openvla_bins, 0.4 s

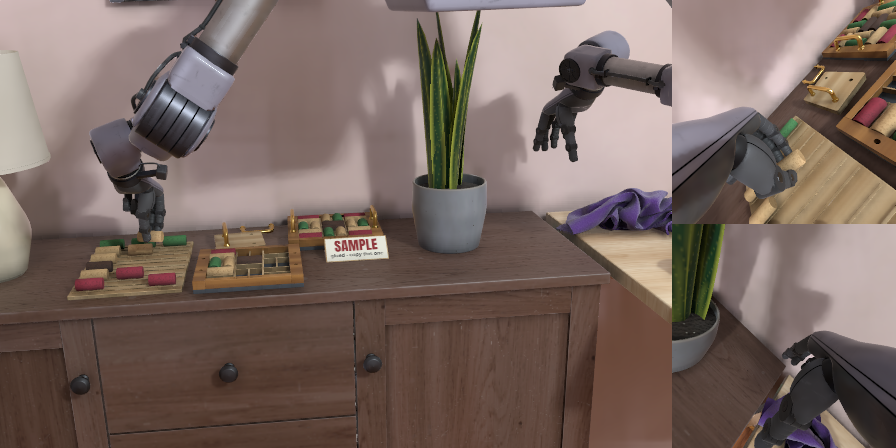R 444 -148 1508, 2 96 29, -28 -27 92, 96, tips 15 -12 123, 26 105 124, 5 106 125, -16 106 122, -40 102 103. L -361 17 1458, -2 95 31, -13 30 -94, 17, tips 15 -30 124, 22 -62 125, 5 -62 125, -12 -41 57, -27 -38 53. Base. Camera 499, -3 -96 -29

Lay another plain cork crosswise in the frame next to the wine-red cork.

128 128 128 128 128 128 255 128 128 128 128 128 128 128 128 128 128 128 128 128 128 128 155 122 123 130 176 158 7 128 128 128 128 128 128 128 128 128 128 127 127 128 127 126 128 128 128
